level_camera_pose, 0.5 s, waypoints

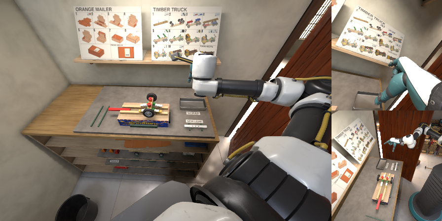R 135 292 564, -4 85 53, 33 -48 81, 72, tips 15 -12 123, 15 106 124, 6 44 75, -10 40 67, -21 39 60. Base. Head -33 46. Camera 690, 0 72 69, 100 0 0
R534573391496585553533452581072t500500500i500500500m500500500r500500500l500500500 B500500500 E500500

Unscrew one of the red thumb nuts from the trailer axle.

R542581393493588546547462580072m500499501 E503499
